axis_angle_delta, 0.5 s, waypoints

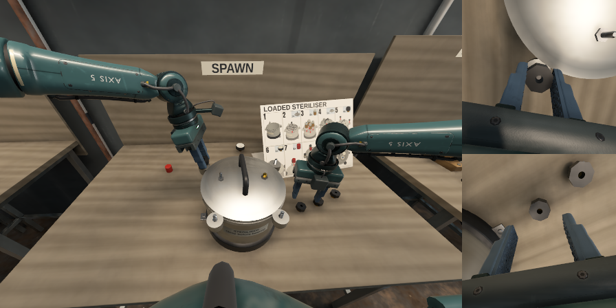R 409 -254 78, -1 0 -100, -26 -97 0, 56. L 468 58 185, -4 -25 -97, -99 15 1, 29. Base. Camera 116 -4 475, 80 -4 -60, -5 -100 0

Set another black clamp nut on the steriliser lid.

right position: 0.0 0.0 0.0
left position: 0.0 0.1 -0.2; gripper: 4.1
base: 0.0 0.0 0.0
